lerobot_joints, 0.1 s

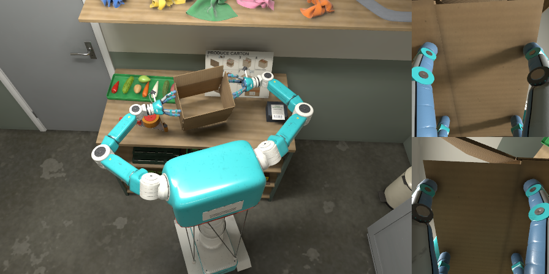R joints 55 73 -52 83 -3 67 -73, 500 -258 317, 4 100 0, -33 2 -94, 126, tips 0 -73 123, 73 0 123, 0 74 122, -72 0 123. L joints 64 52 -57 92 -14 42 -67, 493 48 299, -3 -100 0, 32 -1 95, 126, tips 0 73 123, 73 0 123, 0 -74 123, -73 0 123. Torso joints 471. Base. Camera -575 225 1642, 51 -16 -84, -30 -95 0
{"right_j1.pos": 55.4, "right_j2.pos": 73.3, "right_j3.pos": -52.2, "right_j4.pos": 82.8, "right_j5.pos": -2.6, "right_j6.pos": 67.3, "right_j7.pos": -72.6, "right_grip.pos": 100, "right_thumb_x.pos": 0.0, "right_thumb_y.pos": -73.3, "right_thumb_z.pos": 122.9, "right_index_x.pos": 73.2, "right_index_y.pos": 0.0, "right_index_z.pos": 122.7, "right_middle_x.pos": 0.0, "right_middle_y.pos": 74.2, "right_middle_z.pos": 122.3, "right_ring_x.pos": -72.5, "right_ring_y.pos": 0.0, "right_ring_z.pos": 123.1, "left_j1.pos": 63.6, "left_j2.pos": 52.2, "left_j3.pos": -57.2, "left_j4.pos": 92.0, "left_j5.pos": -14.3, "left_j6.pos": 42.1, "left_j7.pos": -66.7, "left_grip.pos": 100, "left_thumb_x.pos": 0.0, "left_thumb_y.pos": 72.8, "left_thumb_z.pos": 123.1, "left_index_x.pos": 73.0, "left_index_y.pos": 0.0, "left_index_z.pos": 123.3, "left_middle_x.pos": 0.0, "left_middle_y.pos": -73.9, "left_middle_z.pos": 122.7, "left_ring_x.pos": -73.2, "left_ring_y.pos": 0.0, "left_ring_z.pos": 123.1, "t1.pos": 471.1, "forward.pos": 0.0, "left.pos": 0.0, "turn_left.pos": 0.0}

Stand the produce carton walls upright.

{"right_j1.pos": 61.3, "right_j2.pos": 66.2, "right_j3.pos": -57.1, "right_j4.pos": 68.2, "right_j5.pos": -3.1, "right_j6.pos": 76.4, "right_j7.pos": -59.9, "right_grip.pos": 94, "right_thumb_x.pos": 0.0, "right_thumb_y.pos": -72.6, "right_thumb_z.pos": 123.0, "right_index_x.pos": 70.4, "right_index_y.pos": 0.0, "right_index_z.pos": 124.7, "right_middle_x.pos": 0.0, "right_middle_y.pos": 68.2, "right_middle_z.pos": 125.3, "right_ring_x.pos": -72.6, "right_ring_y.pos": 0.0, "right_ring_z.pos": 124.0, "left_j1.pos": 66.1, "left_j2.pos": 50.3, "left_j3.pos": -60.7, "left_j4.pos": 89.2, "left_j5.pos": -10.8, "left_j6.pos": 39.2, "left_j7.pos": -56.2, "left_grip.pos": 94, "left_thumb_x.pos": 0.0, "left_thumb_y.pos": 72.4, "left_thumb_z.pos": 122.8, "left_index_x.pos": 72.1, "left_index_y.pos": 0.0, "left_index_z.pos": 123.7, "left_middle_x.pos": 0.0, "left_middle_y.pos": -69.0, "left_middle_z.pos": 124.6, "left_ring_x.pos": -72.7, "left_ring_y.pos": 0.0, "left_ring_z.pos": 123.9, "t1.pos": 471.0, "forward.pos": 0.3, "left.pos": 0.0, "turn_left.pos": 0.0}
